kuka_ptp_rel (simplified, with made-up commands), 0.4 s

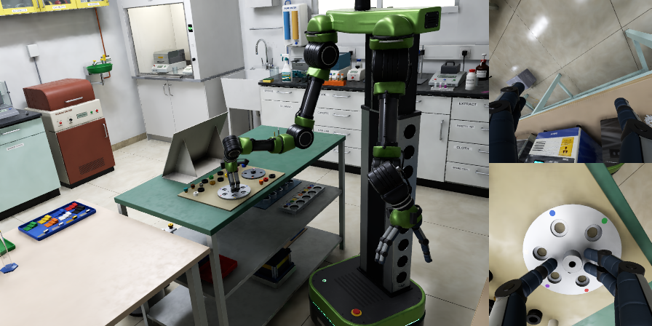R joints -3 15 87 -41 -105 -91, 548 -264 37, 0 0 -100, 11 99 0, 38, tips 0 -28 145, 12 28 146, -12 26 146. L joints 48 14 103 -37 -113 -69, 372 635 126, 25 28 -93, -95 23 -19, 126, tips 0 75 145, 12 -74 147, -12 -74 147. Torso joints 657. Base. Camera 1110 1389 848, -33 -87 -37, -92 39 -9

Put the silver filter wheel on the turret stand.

R: PTP_REL {A1 0.00, A2 -0.02, A3 0.08, A4 -0.01, A5 -0.04, A6 -0.04}
R: GRIP(15.2)
R: SET_thumb({thumb_x 0.0, thumb_y 11.3, thumb_z -0.3})
R: SET_index({index_x 0.0, index_y -12.1, index_z 0.0})
R: SET_middle({middle_x 0.0, middle_y -12.2, middle_z 0.1})
